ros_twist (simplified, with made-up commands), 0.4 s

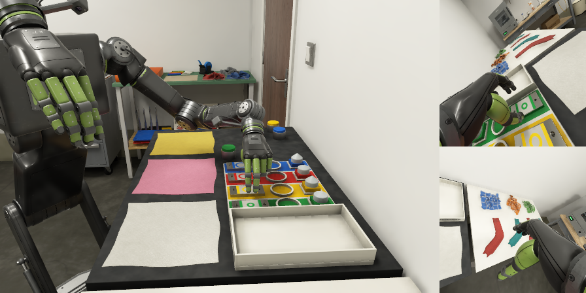R 528 -172 351, 0 0 -100, 100 0 0, 96, tips 15 -12 123, 21 106 124, 4 106 125, -13 107 122, -28 104 102. L 567 240 77, 19 -24 -95, -63 71 -31, 53, tips 15 -12 124, 24 -80 126, 6 -80 125, -10 -40 64, -21 -39 56. Base. Camera 978 -369 494, -60 70 -38, 77 64 -2

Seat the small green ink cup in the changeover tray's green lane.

right_twist: {linear: {x: 0.000, y: 0.000, z: 0.000}, angular: {x: 0.00, y: 0.00, z: 0.00}}
right_gripper: {position: 0.096}
right_thumb: {thumb_x: 0.000, thumb_y: 0.000, thumb_z: 0.000}
right_index: {index_x: 0.000, index_y: 0.000, index_z: 0.000}
right_middle: {middle_x: 0.000, middle_y: 0.000, middle_z: 0.000}
right_ring: {ring_x: 0.000, ring_y: 0.000, ring_z: 0.000}
right_little: {little_x: 0.000, little_y: 0.000, little_z: 0.000}
left_twist: {linear: {x: -0.006, y: 0.006, z: 0.028}, angular: {x: 0.00, y: 0.00, z: 0.00}}
left_gripper: {position: 0.053}
left_thumb: {thumb_x: 0.000, thumb_y: 0.000, thumb_z: 0.000}
left_index: {index_x: 0.000, index_y: 0.000, index_z: 0.000}
left_middle: {middle_x: 0.000, middle_y: 0.000, middle_z: 0.000}
left_ring: {ring_x: 0.000, ring_y: -0.001, ring_z: 0.003}
left_little: {little_x: 0.001, little_y: 0.000, little_z: 0.003}
cmd_vel: {linear: {x: 0.000, y: 0.000}, angular: {z: 0.000}}
